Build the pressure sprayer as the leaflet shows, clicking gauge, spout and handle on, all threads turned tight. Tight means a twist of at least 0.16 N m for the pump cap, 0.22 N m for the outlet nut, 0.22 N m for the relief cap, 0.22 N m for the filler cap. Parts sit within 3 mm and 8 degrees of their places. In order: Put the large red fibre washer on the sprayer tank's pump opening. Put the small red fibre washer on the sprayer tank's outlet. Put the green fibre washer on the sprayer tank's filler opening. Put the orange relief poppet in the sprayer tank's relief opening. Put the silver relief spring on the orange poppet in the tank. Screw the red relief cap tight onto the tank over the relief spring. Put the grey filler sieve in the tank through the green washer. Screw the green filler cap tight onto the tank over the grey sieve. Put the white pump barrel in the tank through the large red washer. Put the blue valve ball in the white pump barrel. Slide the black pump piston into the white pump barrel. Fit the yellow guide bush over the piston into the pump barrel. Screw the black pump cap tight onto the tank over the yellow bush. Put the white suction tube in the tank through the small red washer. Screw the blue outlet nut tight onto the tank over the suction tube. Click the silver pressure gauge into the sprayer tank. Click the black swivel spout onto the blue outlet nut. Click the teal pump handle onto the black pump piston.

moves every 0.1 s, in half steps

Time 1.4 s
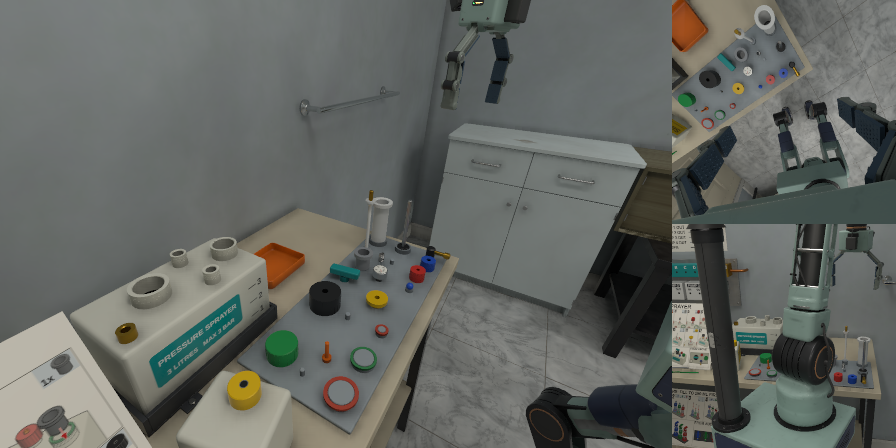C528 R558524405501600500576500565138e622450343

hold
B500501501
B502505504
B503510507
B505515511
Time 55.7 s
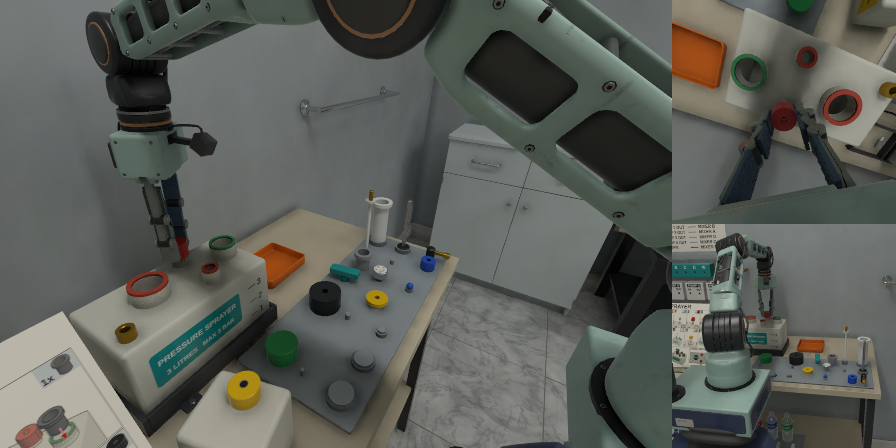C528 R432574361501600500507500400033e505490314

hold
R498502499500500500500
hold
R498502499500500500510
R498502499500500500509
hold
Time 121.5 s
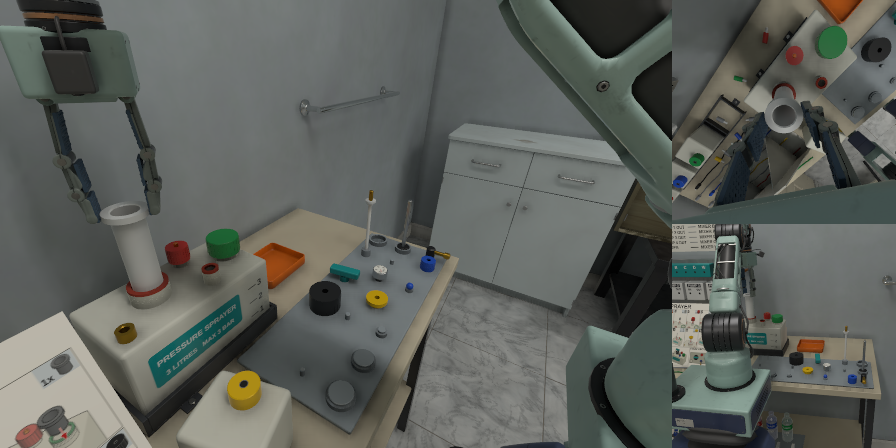C528 R430548341501600500591499542052e513478312

R500546500
R500562500
R498572499
R498572499
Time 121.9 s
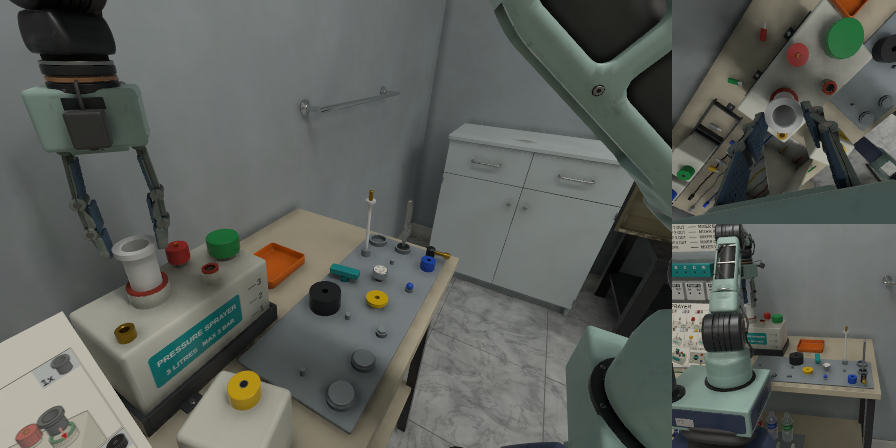C528 R430562340501600500591499542052e513479312

R500564500
R500554500
R500538500
R500526500
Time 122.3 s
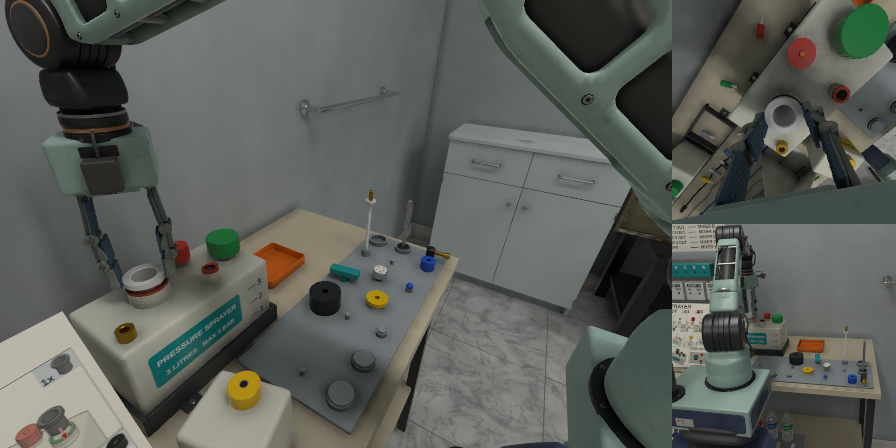C528 R431572340501600500591499542052e511481312

hold
R499504502
hold
hold
R500500500500500500512
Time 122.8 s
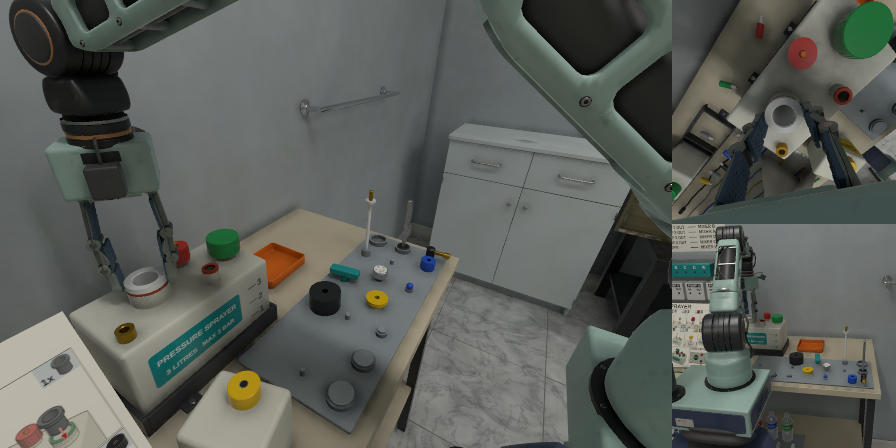C528 R431573340501600500591499542052e511481312

hold
hold
hold
hold
hold
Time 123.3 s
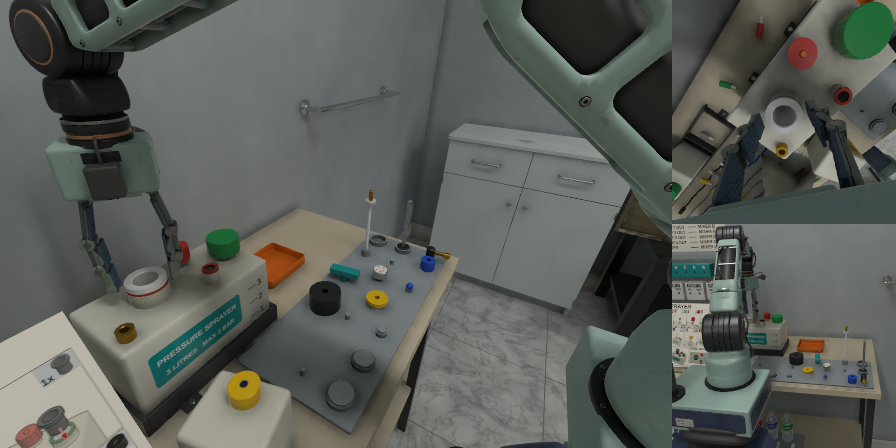C528 R431573341501600500591499542065e511481312

R500484500
R504466501
R526448510
R550442522
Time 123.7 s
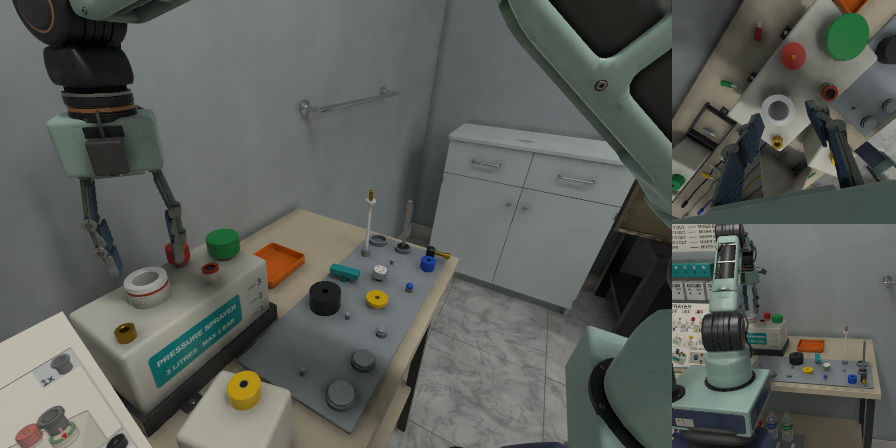C528 R433567341501600500591499542065e514478312

R579464536
R599496544498498499468
R607518547
R606530544501498498500
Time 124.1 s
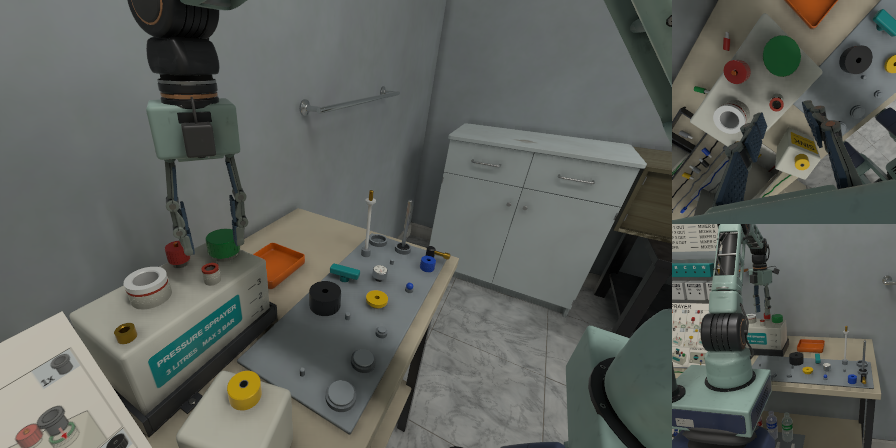C528 R456565352501600500590500543051e528466313

R604536544501498498500
R601540545501498498500
R601540547501498498500
R601540545500498500500
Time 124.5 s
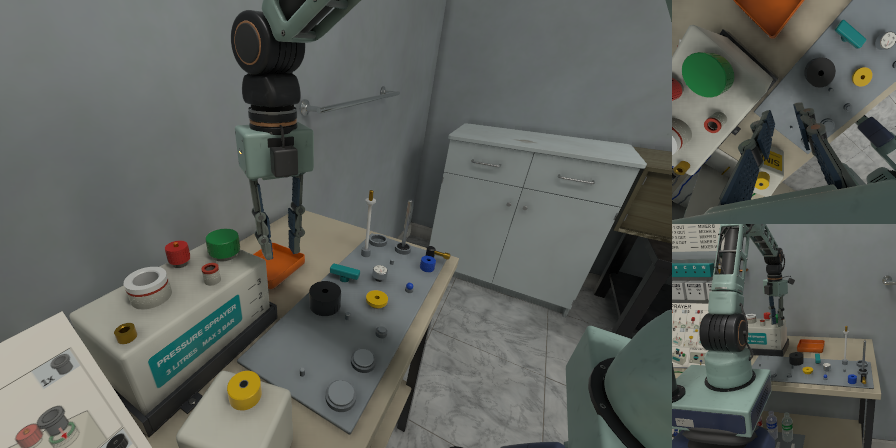C528 R479574362501600500589499545033e539460315

R603542546500498500500
R603542546501498498500
R603542546501498498500
R601540545501498498500
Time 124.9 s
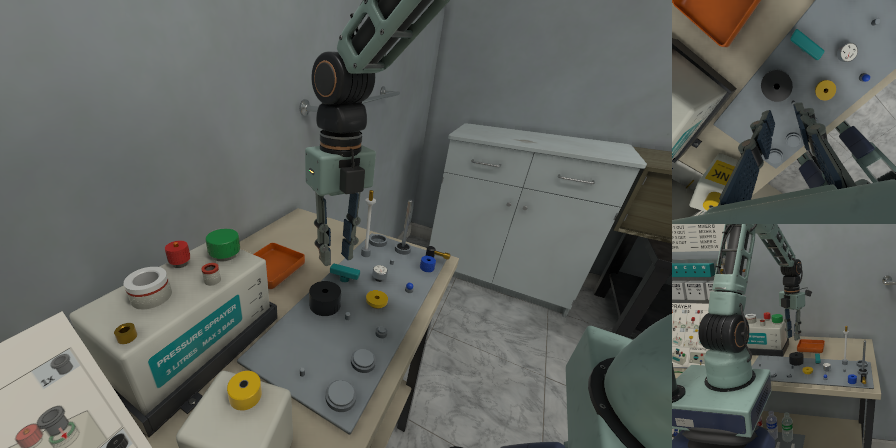C528 R502583372501600500589500546033e546458319

R603540546501498498500
R602542543
R602546543500498500500
R599548544
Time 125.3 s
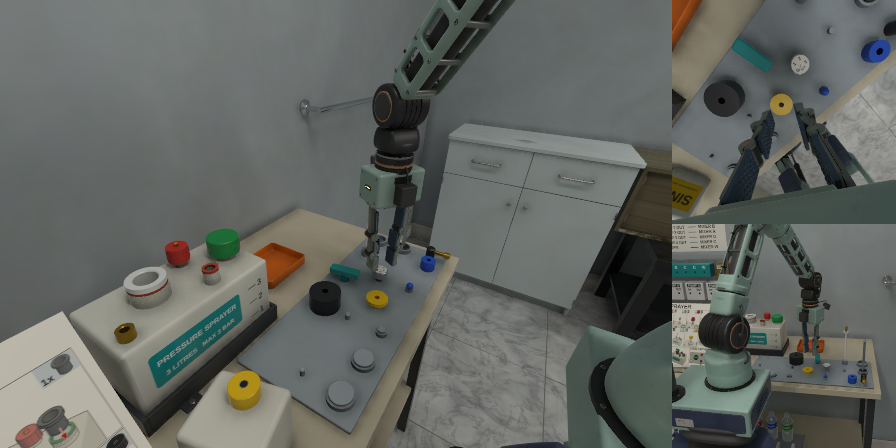C528 R524593381500600499588500548033e551459326

R592550542501498498500
R581552534501498498500
R553544523
R527532513
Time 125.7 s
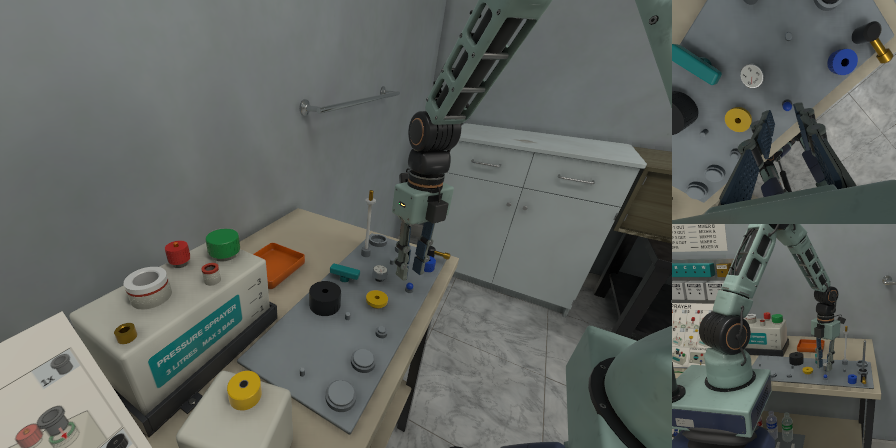C528 R539603388501600499587500548033e555463336

R509518505
hold
hold
hold
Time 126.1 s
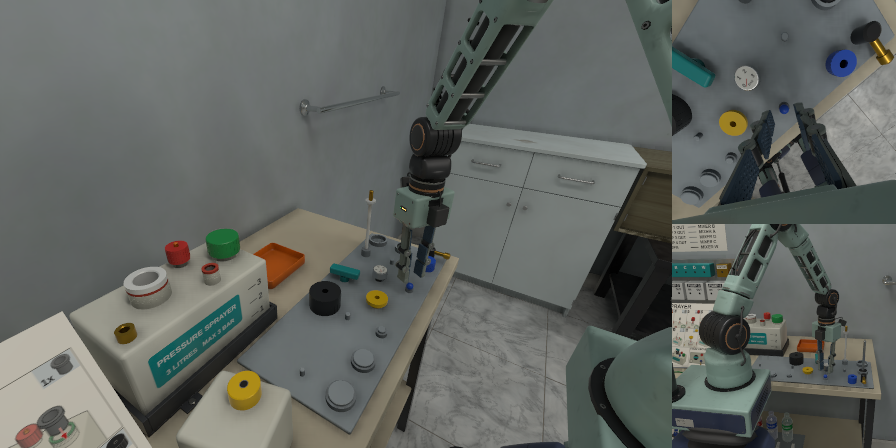C528 R540605388501600499587499549033e555464337

R500506500
R501516498
R501524498
R500524500
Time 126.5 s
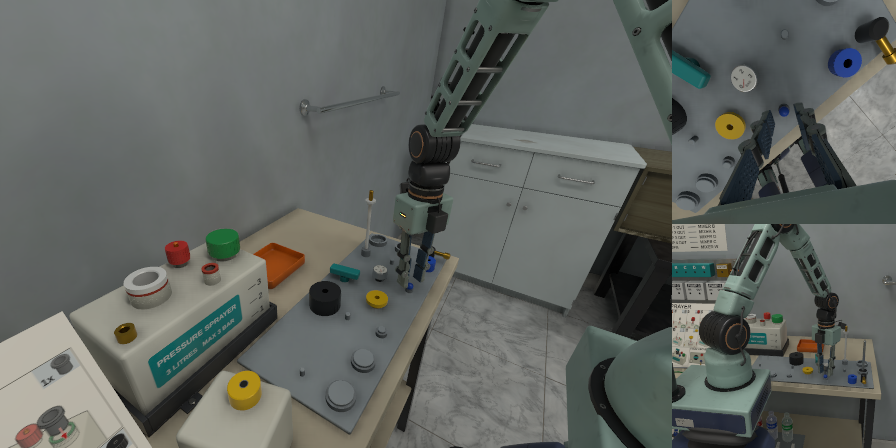C528 R540608388501600499587499549033e554466339

R500522500
R500520500
hold
hold
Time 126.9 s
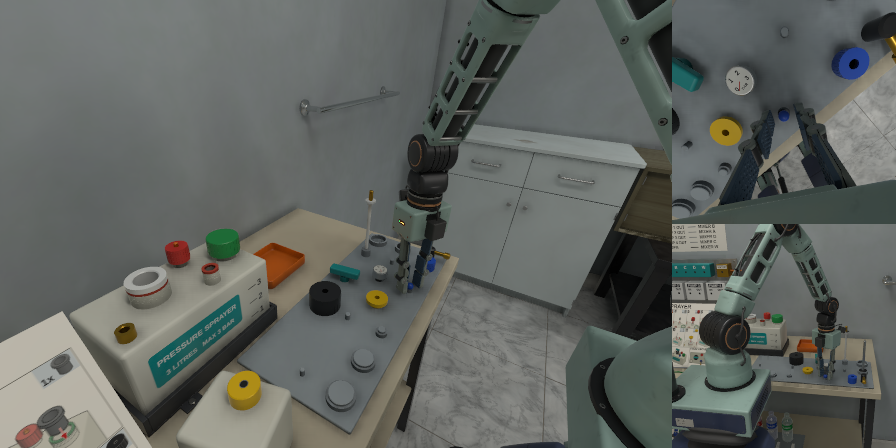C528 R540612388501600499587499549033e553468342

R500500500
R500502500500500500478
hold
hold
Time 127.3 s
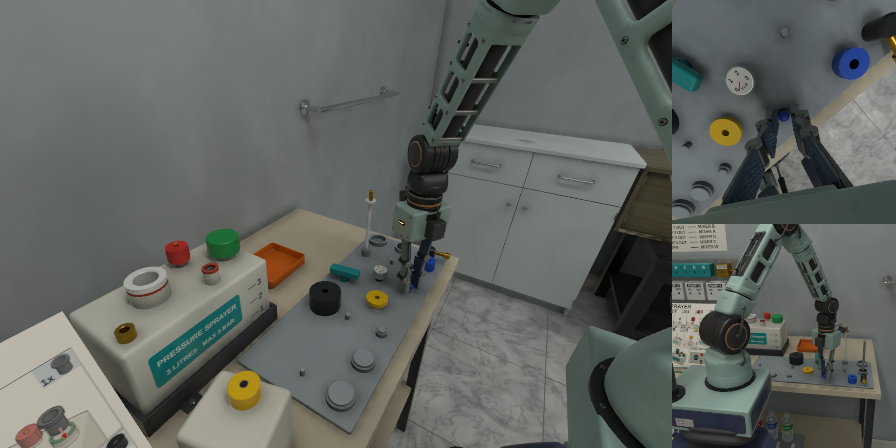C528 R540612388501600499587499549016e553468342

hold
hold
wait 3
R496484499
R487468494500498500500
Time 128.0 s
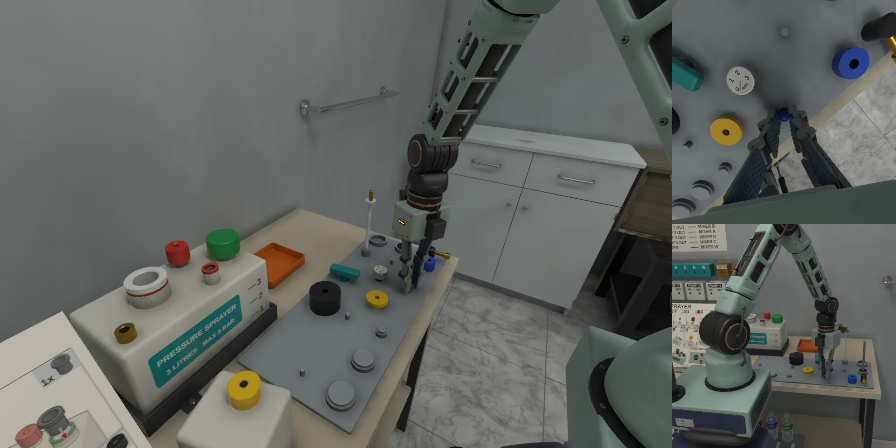C528 R540611388501600500587499549015e553467341

R462452481500496500500
R436446471500496500500
R415444462500494500500
R406448459500494500500
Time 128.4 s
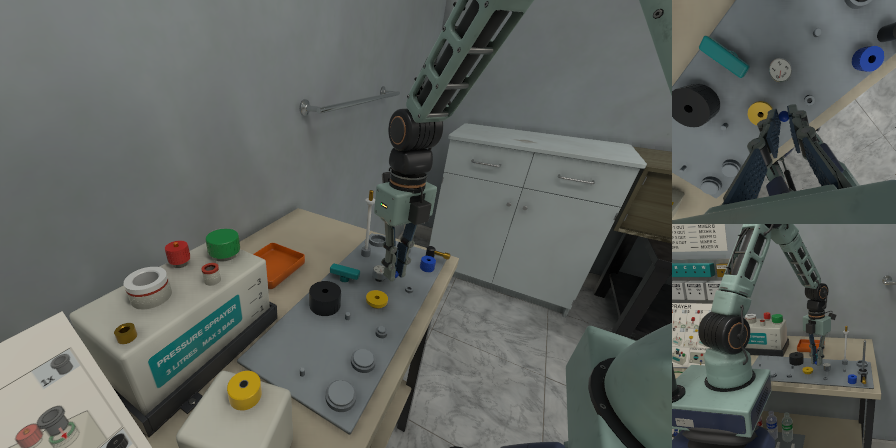C528 R527599382501600500586499552015e551461331

R402450458498494499500
R402454458498492499500
R402456458499492502500
R399458455499494502500
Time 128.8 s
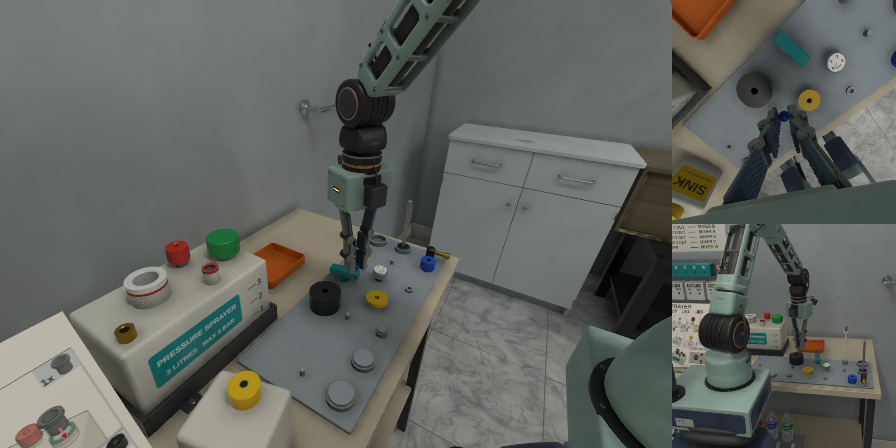C528 R505589373501600500583499556015e546459322

R399458455500494500500
R401456456500492500500
R403458456499492502500
R399456455499492502500
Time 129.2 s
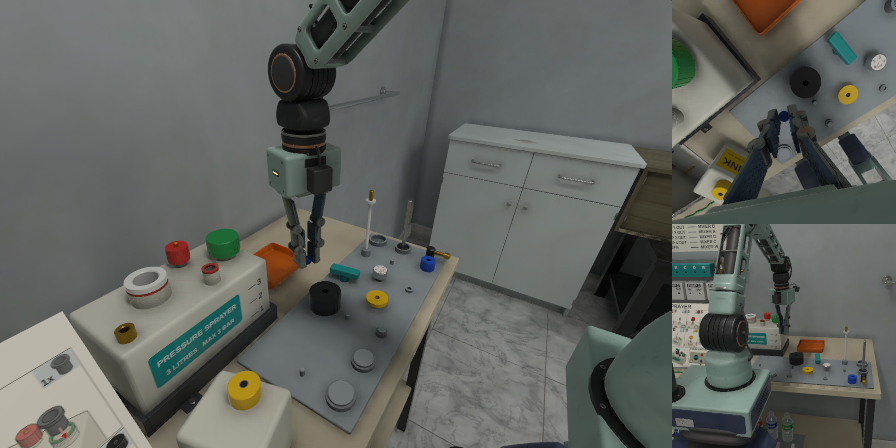C528 R483579363501600501580499560015e540460317

R398456457500492500500
R401458456500494500500
R399458455499494502500
R401460456499492502500
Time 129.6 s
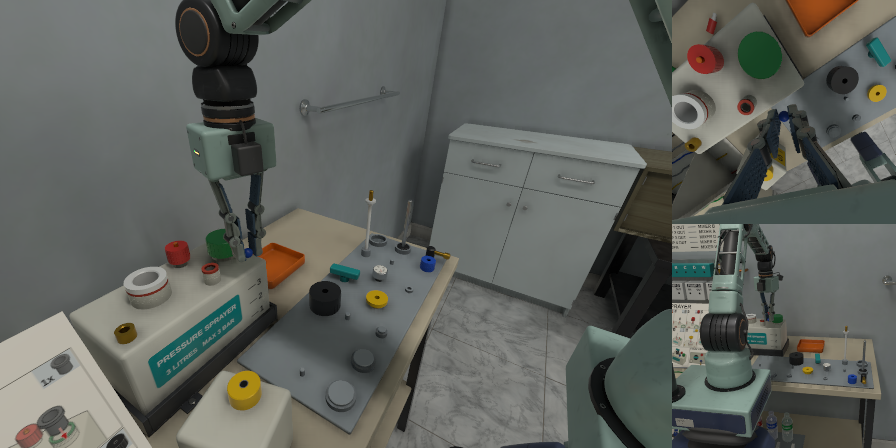C528 R461569353502600501577498564015e531464314

R398464457499492502500
R397472454500492500500
R401492456500492500500
R411512463499494502500
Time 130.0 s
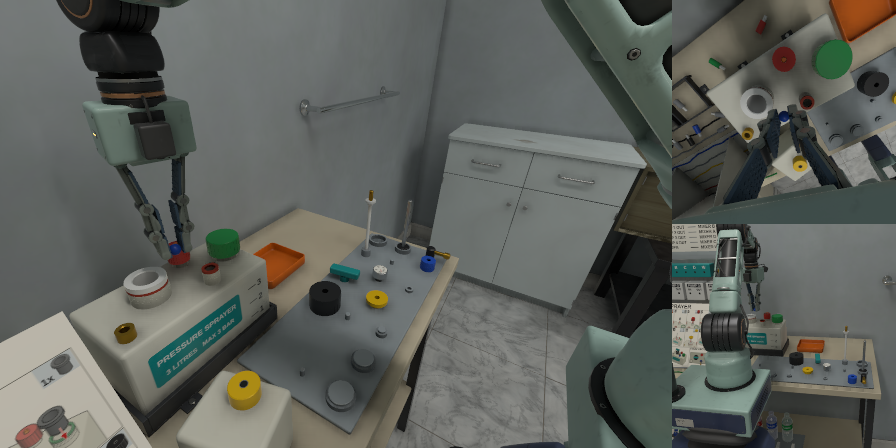C528 R438564343502600501573498569015e518474313

R446526479
R478530491499498502500
R494518498
hold
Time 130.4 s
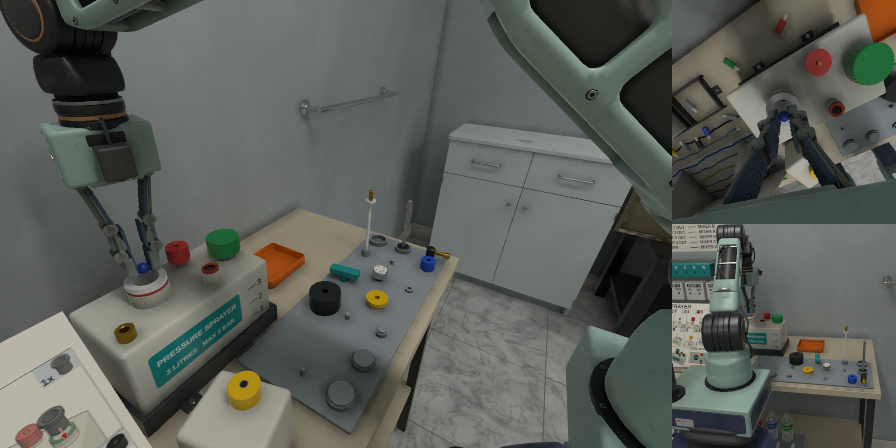C528 R431569340502600500571499570015e512480313

hold
hold
R499504502
R497508501
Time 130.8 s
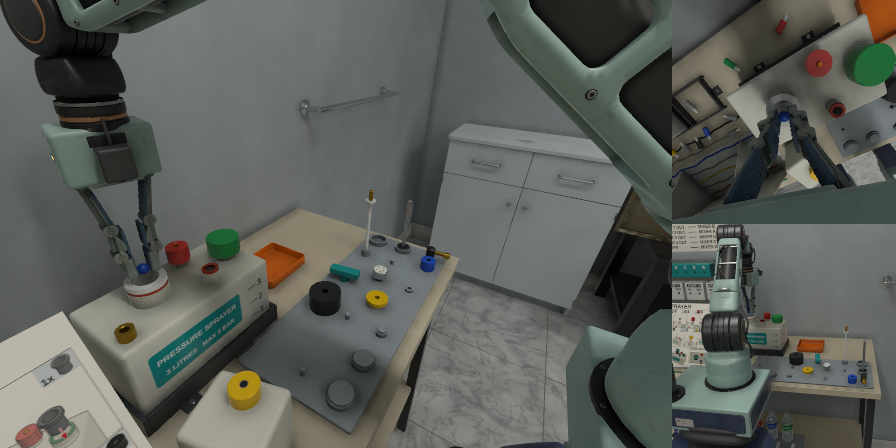C528 R431569340501600500571499570015e512480313

R499512502
R500514500
R500510500
hold
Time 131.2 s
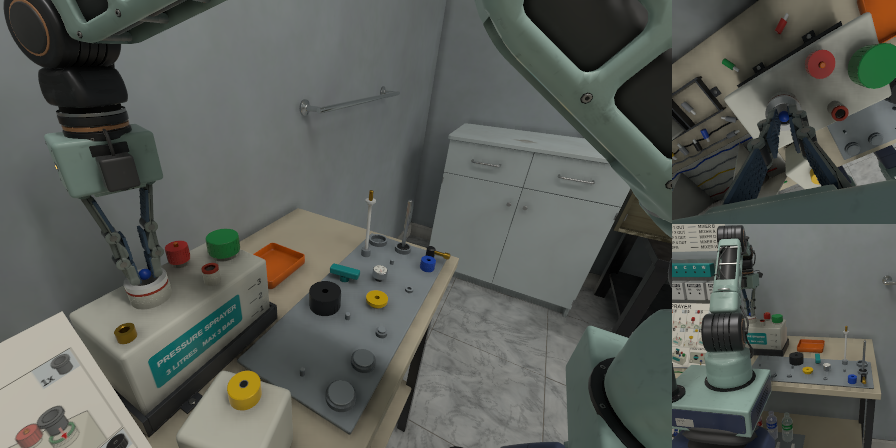C528 R431572341502600500571499570015e511481313

hold
R500500500500500500510
R500500500500500500507
hold
hold
